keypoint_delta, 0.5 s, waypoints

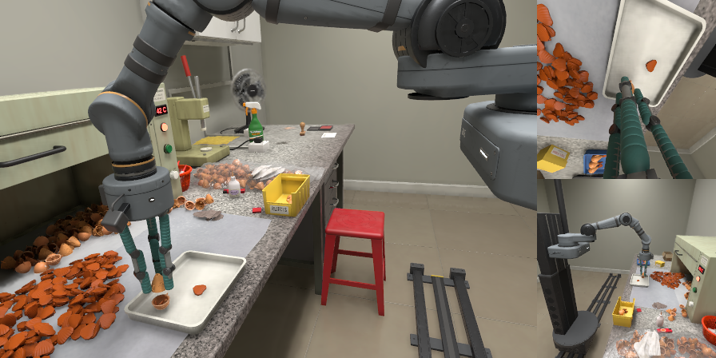R -222 345 500, 0 100 0, 77 0 64, 27. Base. Camera 1163, -2 32 95, 100 7 0

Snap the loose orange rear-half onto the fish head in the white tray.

R500510492503500503497500497 B500500500
